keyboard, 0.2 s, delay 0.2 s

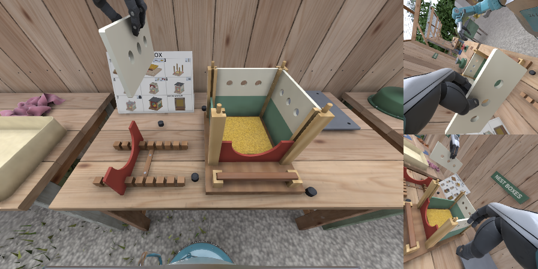R 399 123 199, -14 97 21, -54 -25 80, 58, tips 15 10 124, 23 83 126, 6 83 125. L -157 66 375, 7 95 31, -100 7 4, 3, tips 16 -39 123, 23 -57 125, 7 -57 124. Base. Head 0 48. Camera 492, 0 74 67, 100 0 0

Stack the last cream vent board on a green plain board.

L> d45 w8 x3
